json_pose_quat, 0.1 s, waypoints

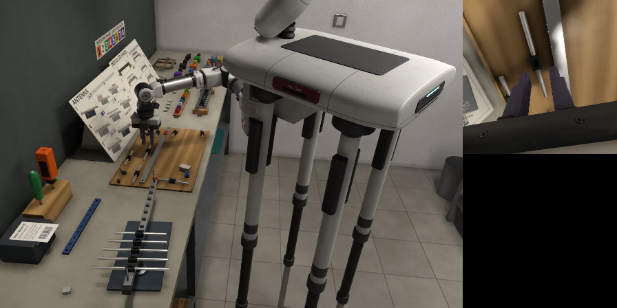R 720 120 67, -1 0 -100, -80 -60 0, 26. Base. Camera -476 970 917, 55 -64 -53, -74 -67 4
{"arm": {"position": [0.720, 0.120, 0.067], "rotation": [0.001, -0.893, 0.450, 0.003], "gripper": 0.026}, "base": [0.000, 0.000, 0.000]}

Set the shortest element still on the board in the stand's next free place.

{"arm": {"position": [0.725, 0.116, 0.051], "rotation": [0.001, -0.894, 0.449, 0.001]}}
